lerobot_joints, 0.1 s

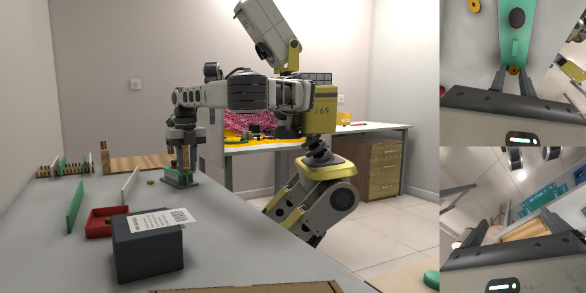R joints 100 52 -76 130 -71 103 -99, 309 -171 915, 0 0 -100, 0 100 0, 110. L joints 94 59 -94 119 -89 88 -4, 382 226 806, 0 0 -100, -90 -43 0, 28. Torso joints 261. Base. Camera 284 1124 1022, 0 -99 -17, -100 1 -2
{"right_j1.pos": 100.2, "right_j2.pos": 51.8, "right_j3.pos": -76.1, "right_j4.pos": 129.5, "right_j5.pos": -70.8, "right_j6.pos": 102.6, "right_j7.pos": -99.4, "right_grip.pos": 100, "left_j1.pos": 93.7, "left_j2.pos": 58.6, "left_j3.pos": -94.3, "left_j4.pos": 118.9, "left_j5.pos": -89.0, "left_j6.pos": 88.2, "left_j7.pos": -4.4, "left_grip.pos": 26, "t1.pos": 260.8, "forward.pos": 0.0, "left.pos": 0.0, "turn_left.pos": 0.0}

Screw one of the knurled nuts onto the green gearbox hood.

{"right_j1.pos": 100.2, "right_j2.pos": 51.8, "right_j3.pos": -76.1, "right_j4.pos": 129.5, "right_j5.pos": -70.8, "right_j6.pos": 102.5, "right_j7.pos": -99.4, "right_grip.pos": 100, "left_j1.pos": 93.0, "left_j2.pos": 58.6, "left_j3.pos": -93.4, "left_j4.pos": 119.3, "left_j5.pos": -89.2, "left_j6.pos": 88.7, "left_j7.pos": 24.0, "left_grip.pos": 26, "t1.pos": 260.8, "forward.pos": 0.0, "left.pos": 0.1, "turn_left.pos": 0.0}
